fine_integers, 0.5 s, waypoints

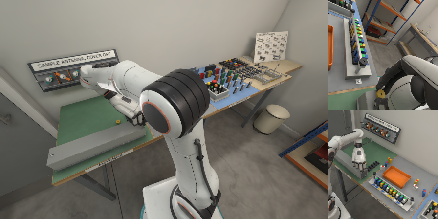R 459 130 105, -1 -2 -100, -53 -85 2, 18, tips 22 47 177, 35 85 179, 9 86 179, -14 57 94, -30 56 84. Base. Camera 18 131 611, 67 -23 -71, -32 -95 0
45936,13004,10528,30014,-8577,-40,1801,2156,4663,17716,3453,8538,17906,869,8649,17904,-1369,5710,9405,-3001,5550,8441,0,0,0

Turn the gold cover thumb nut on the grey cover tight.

45935,13054,10430,29812,-9488,72,14,2593,8456,16012,2982,6503,17045,781,6611,16831,-1409,5699,8664,-2906,5657,7785,-6,-9,-1
